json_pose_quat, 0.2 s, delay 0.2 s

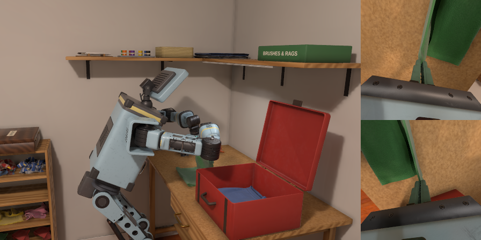R 483 -118 140, 17 -1 -99, 99 -1 17, 3. L 480 123 135, 17 -1 -99, -99 0 -17, 4. Base. Camera -195 -1768 767, 27 94 -21, 96 -28 2
{"right": {"position": [0.483, -0.118, 0.140], "rotation": [0.063, 0.709, 0.700, 0.055], "gripper": 0.003}, "left": {"position": [0.480, 0.123, 0.135], "rotation": [0.057, -0.703, 0.707, -0.061], "gripper": 0.004}, "base": [0.000, 0.000, 0.000]}

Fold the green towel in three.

{"right": {"position": [0.483, -0.118, 0.138], "rotation": [0.063, 0.709, 0.701, 0.055], "gripper": 0.005}, "left": {"position": [0.479, 0.123, 0.133], "gripper": 0.005}}
